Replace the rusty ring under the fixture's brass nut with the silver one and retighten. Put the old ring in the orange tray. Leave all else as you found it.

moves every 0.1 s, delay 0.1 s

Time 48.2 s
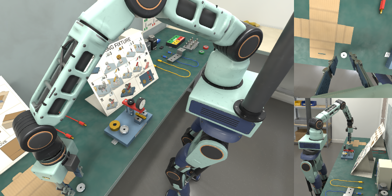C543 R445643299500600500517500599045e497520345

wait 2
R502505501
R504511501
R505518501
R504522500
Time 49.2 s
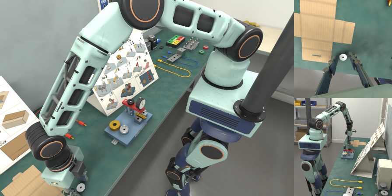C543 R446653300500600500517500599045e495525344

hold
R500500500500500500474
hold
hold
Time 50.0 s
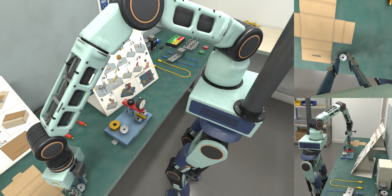C543 R446653300500600500517500599027e495525344

hold
R500492500
R501481501500501500500
R504466509500503500500
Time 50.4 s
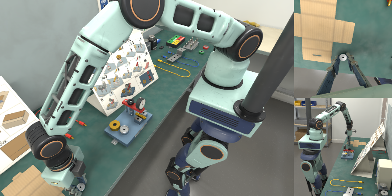C543 R446651300500600500517500599027e496524344

R510460519500506500500
R518467534500508500500
R525481547500510499500
R528490552500511499500
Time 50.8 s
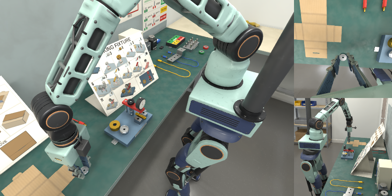C543 R452637311499600500526501596027e502509350

R529492554500512499500
R530492554500512499500
R529492555501512499500e517476528
R529493555501511499500
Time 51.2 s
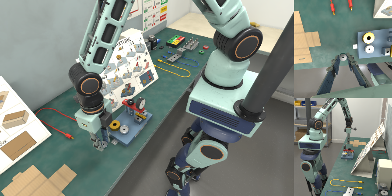C543 R465633334499600499543501590027e510495361

R528496552501510499500
R523507542500508499500
R516518530
R509521516501501499500
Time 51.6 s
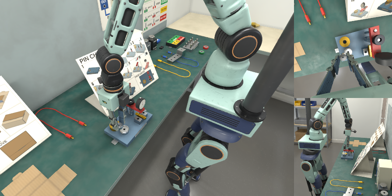C543 R476634354499600499555501584027e516487372

R503516505
R500508500
hold
R500500500
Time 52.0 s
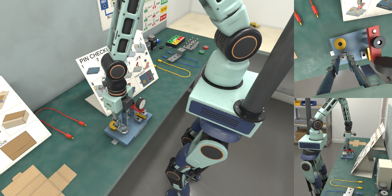C543 R477640356500600500555500584027e512491372

R500500500
hold
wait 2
R503501501
R506503502
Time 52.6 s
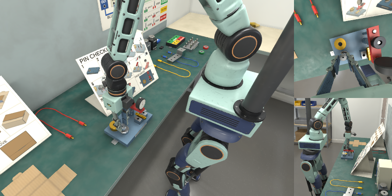C543 R477640356500600500555500584027e512491372

R505504502
R502504501
R499503500
R499502499
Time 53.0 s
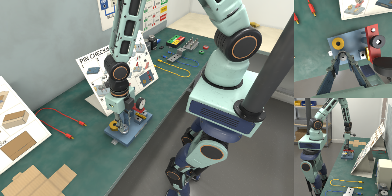C543 R479642357500600500555500584027e511491371

R500501500
R500501501
hold
R499501500
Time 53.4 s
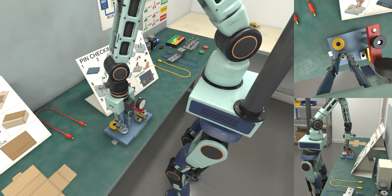C543 R478642357500600500555500584027e511492371

R500502500
R501503500
R501503500
hold
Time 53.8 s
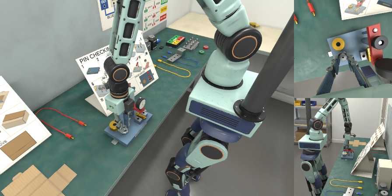C543 R478643357500600500555500584027e510492371

hold
R500500500
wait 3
R500500500500500500515
R500500500500500500508
hold
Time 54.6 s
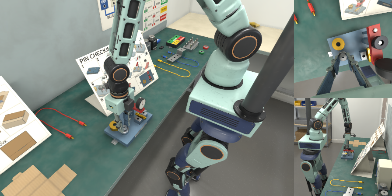C543 R478643357500600500555500584031e510492371

hold
R500498500500500500524
R500493500
R496488502
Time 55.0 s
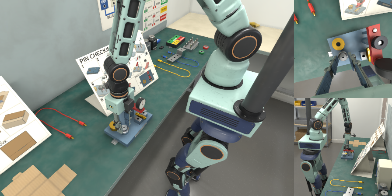C543 R478643357500600500555500584043e510492371

R485484507
R476487512
R473496514
R478505511
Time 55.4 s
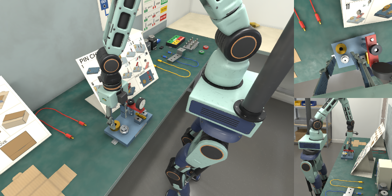C543 R471637361500600500555500584059e512490375

R487508506
R495508502
hold
hold
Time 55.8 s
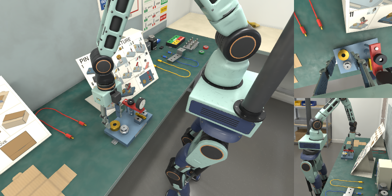C543 R467640363500600500555500584059e508494377

hold
R501509501
R502517502
R502520501
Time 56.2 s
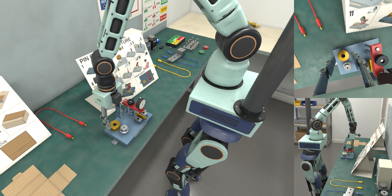C543 R467643363500600500555500584059e508495377

R501515500
R500509500
R500503500
hold
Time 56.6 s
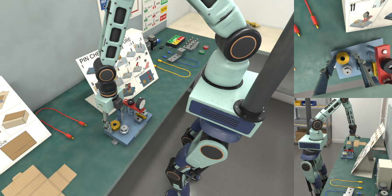C543 R467648363500600500555500584059e504499376

R500499500500501500477
R500500500
R500500500500500500500
hold
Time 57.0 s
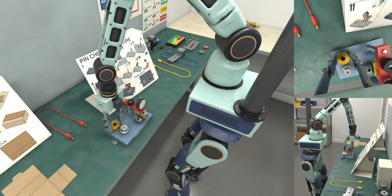C543 R467648363500600500555500583047e504499376

hold
hold
hold
hold
R500492500
